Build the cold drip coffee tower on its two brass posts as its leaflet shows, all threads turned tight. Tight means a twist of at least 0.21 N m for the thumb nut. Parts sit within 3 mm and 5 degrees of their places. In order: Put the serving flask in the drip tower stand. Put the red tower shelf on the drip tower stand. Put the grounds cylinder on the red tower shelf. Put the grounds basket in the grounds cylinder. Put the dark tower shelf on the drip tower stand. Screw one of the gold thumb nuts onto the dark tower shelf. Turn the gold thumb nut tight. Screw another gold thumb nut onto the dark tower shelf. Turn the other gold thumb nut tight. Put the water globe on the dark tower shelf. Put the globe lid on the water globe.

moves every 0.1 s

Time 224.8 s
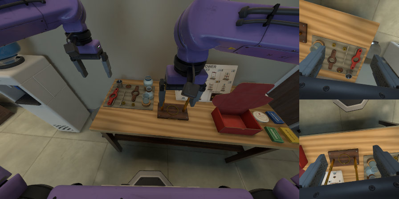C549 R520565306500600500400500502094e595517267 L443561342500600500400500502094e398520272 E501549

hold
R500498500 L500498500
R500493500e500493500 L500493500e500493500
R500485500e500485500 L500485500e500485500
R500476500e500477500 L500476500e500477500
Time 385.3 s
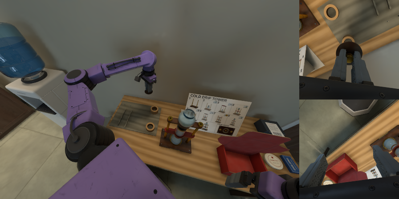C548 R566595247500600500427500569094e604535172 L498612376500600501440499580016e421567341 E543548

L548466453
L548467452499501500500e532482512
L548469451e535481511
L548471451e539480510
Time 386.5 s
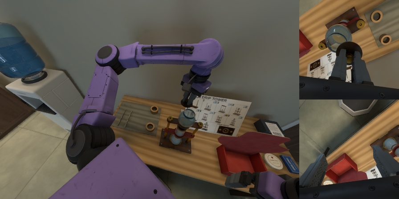C548 R566595247500600500427500569094e604535172 L544586327500600500441500581016e461544345 E543548

L519503476e521496496
L509511487
L503512496
hold
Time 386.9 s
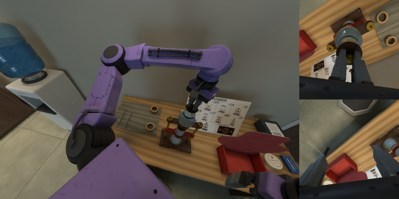C548 R566595247500600500427500569094e604535172 L547589322500600500441500581016e466544344 E543548

hold
hold
hold
L500510499
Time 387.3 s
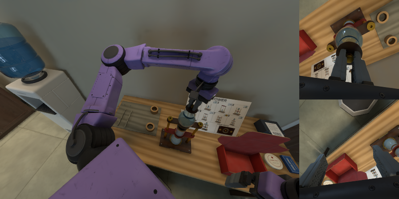C548 R566595247500600500427500569094e604535172 L547589322500600500441500581016e466544344 E543548

L500518499
L500523500
L500519500
L500515500
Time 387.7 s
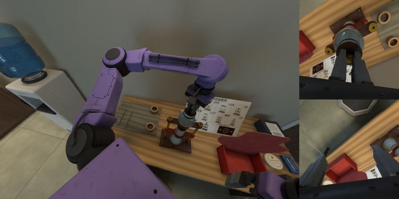C548 R566595246500600500427500569094e604535172 L547596322500600500441500581016e467546345 E543548

L499511500e500508503
Le500506502
L500503500
hold
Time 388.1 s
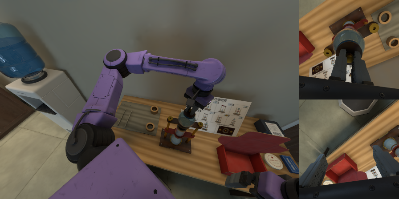C548 R566595247500600500427500569094e604535172 L547598322500600500441500581016e467548345 E543548

hold
L500500499500500500518
hold
hold
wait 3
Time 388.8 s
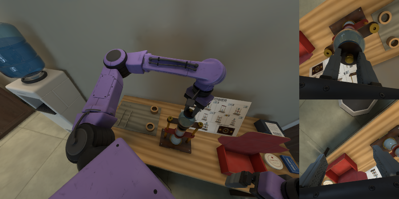C548 R566595247500600500427500569094e604535172 L547598322500600500441500581034e467548345 E543548

L500488500
L499476502500500500505
L493467509e492487496
L486468519500500500514e484490498
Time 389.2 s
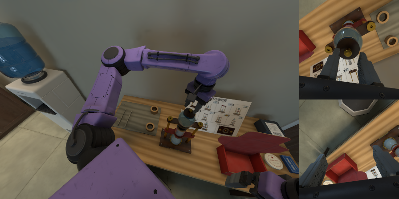C548 R566595247500600500427500569094e604535172 L546591323500600500441500581048e466545345 E543548

L475477533e472499502
L467487544500500500508e464507505
L461494551e459512505
L461497551500500500504e461513504
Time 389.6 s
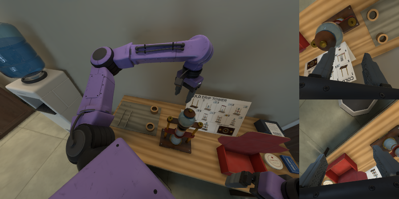C548 R566595246500600500427500569094e604535172 L536586337501600500441501581060e455546346 E543548

L467498543e468511502
L475498533
L485499519
L493500509
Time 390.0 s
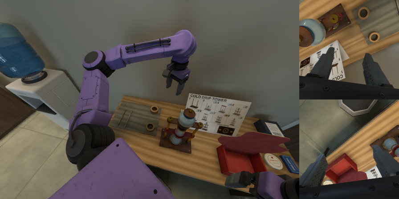C548 R566595246500600500427500569094e604535172 L529586347501600499441501581060e446550346 E543548

L498500503
hold
hold
hold
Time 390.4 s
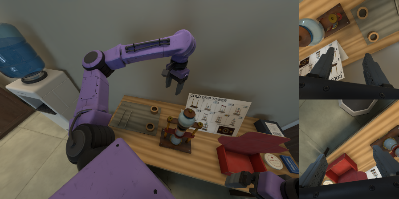C548 R566595247500600500427500569094e604535172 L528586348501600500441501581060e446550346 E543548

hold
hold
hold
hold
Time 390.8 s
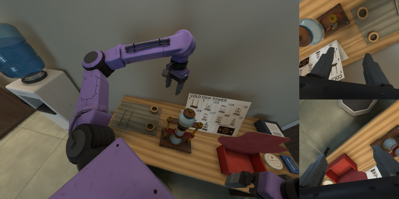C548 R566595247500600500427500569094e604535172 L528586348501600500441500581060e446550346 E543548

done
